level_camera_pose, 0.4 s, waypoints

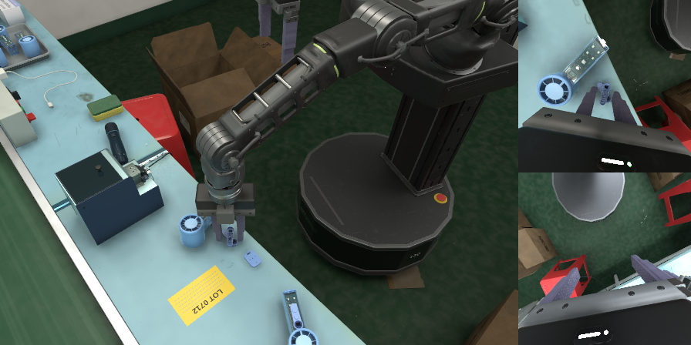R 38 468 810, 0 100 0, 38 0 -92, 110. L -62 724 477, 0 100 0, 100 0 1, 34. Camera 746, 0 74 67, 100 0 0
R510617452500600500538500408110 L485681369500600500600500501034

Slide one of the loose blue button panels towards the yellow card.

R509617452500600500538500408110 L485681370500600500600500501000
